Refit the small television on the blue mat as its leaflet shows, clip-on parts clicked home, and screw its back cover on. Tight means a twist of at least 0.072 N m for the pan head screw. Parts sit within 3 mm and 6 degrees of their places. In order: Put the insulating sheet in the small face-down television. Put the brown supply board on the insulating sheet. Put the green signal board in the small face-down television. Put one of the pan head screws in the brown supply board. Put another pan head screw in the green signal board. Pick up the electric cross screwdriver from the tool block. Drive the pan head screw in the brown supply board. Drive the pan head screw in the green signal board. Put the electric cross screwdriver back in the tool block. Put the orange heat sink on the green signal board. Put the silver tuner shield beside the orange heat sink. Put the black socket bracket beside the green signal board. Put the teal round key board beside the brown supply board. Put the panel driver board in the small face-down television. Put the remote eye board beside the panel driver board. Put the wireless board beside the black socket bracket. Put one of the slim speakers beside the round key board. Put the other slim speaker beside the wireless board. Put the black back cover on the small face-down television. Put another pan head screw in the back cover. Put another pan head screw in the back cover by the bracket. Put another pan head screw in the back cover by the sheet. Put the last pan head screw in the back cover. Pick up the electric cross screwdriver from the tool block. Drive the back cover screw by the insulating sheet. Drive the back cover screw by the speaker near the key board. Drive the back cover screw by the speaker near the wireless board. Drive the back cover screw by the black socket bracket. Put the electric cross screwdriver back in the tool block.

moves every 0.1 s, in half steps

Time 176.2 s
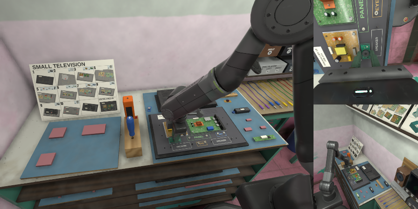C541 R525644361500600500517500401027e556507323

R504488500
R507464499
R531456498
R571468501
R601484503
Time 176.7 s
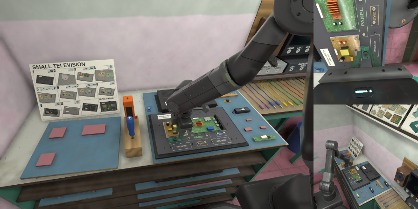C541 R532637361500600500517500401027e564502321

R611494505
R613498503
R613498503
R613498503
R613500503
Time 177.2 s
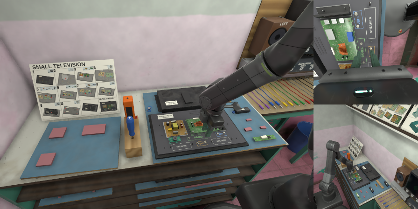C541 R562637363499600500517500401027e579496323

R613500503
R611500505
R611498505
R612498505
R613500503
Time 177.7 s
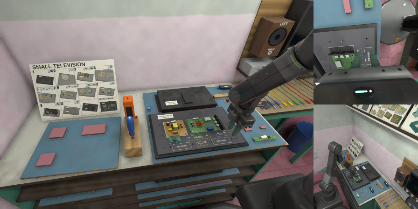C541 R592637365499600500517500401027e594493327

R613500503
R612500505
R612500505
R608502506
R604504506
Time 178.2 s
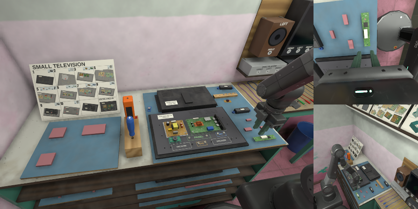C541 R622637366499600500517500401027e610494332

R578514504
R540528502
R513530501
R502520501501502498500
R500510500
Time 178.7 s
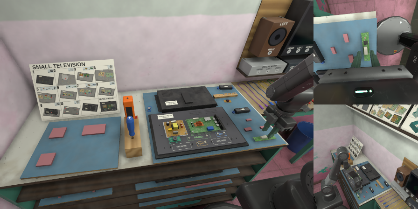C541 R633643367499600500517500401027e616497340

hold
hold
hold
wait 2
R496498498
hold
